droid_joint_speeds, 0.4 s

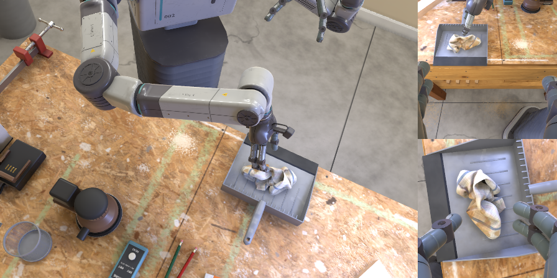R joints 98 18 -71 77 -111 83 -73, 678 33 127, 40 20 -89, 61 -79 10, 60, tips 0 -39 146, 12 38 147, -12 38 146. L joints 55 49 9 136 -88 102 -78, 403 195 294, 56 -56 -62, -73 -68 -4, 126, tips 0 75 145, 12 -74 147, -12 -74 147. Torso joints 184. Camera 949 -327 967, -39 24 -89, 35 93 10

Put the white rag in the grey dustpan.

[0.11, 0.08, 0.08, 0.16, 0.10, 0.17, 0.07, 0.52, 0.000, 0.000, 0.000, 0.000, 0.000, 0.000, 0.000, 0.000, 0.000, 0.00, 0.00, 0.00, 0.00, 0.00, 0.00, 0.00, 0.00, 0.000, 0.000, 0.000, 0.000, 0.000, 0.000, 0.000, 0.000, 0.000, 0.000]
